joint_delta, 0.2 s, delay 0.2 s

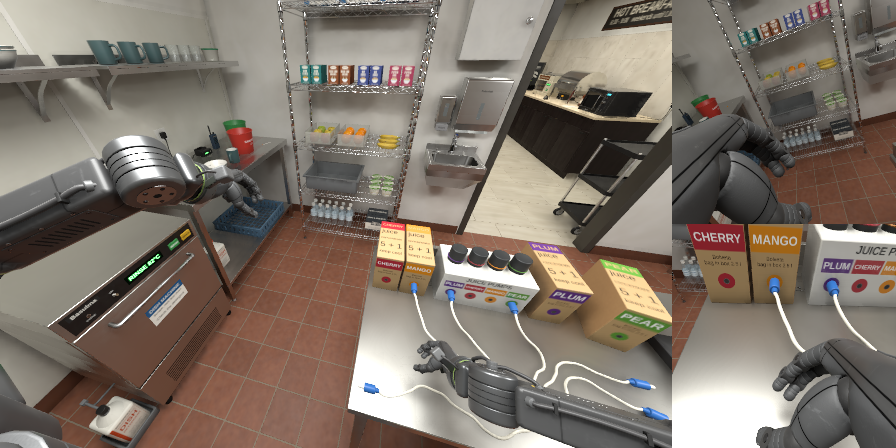R joints 61 56 -103 126 16 -55 131, 416 -119 87, 2 55 -83, 90 -37 -22, 33, tips 13 17 104, 20 62 105, 5 62 105, -8 34 55, -18 33 50. L joints 89 83 -66 131 67 -69 76, 481 287 429, 31 -31 -90, -92 -33 -21, 32, tips 13 -17 104, 20 -62 105, 5 -62 105, -8 -34 55, -18 -33 50. Torso joints 848. Base. Camera 137 22 682, 77 20 -60, 25 -97 0

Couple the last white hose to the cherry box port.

R482457439552365447426501t500499500i500500500m500500500r500500499l500500500 L501499500499501499499501t500500500i500500500m500500500r500500500l501500500 B500500500
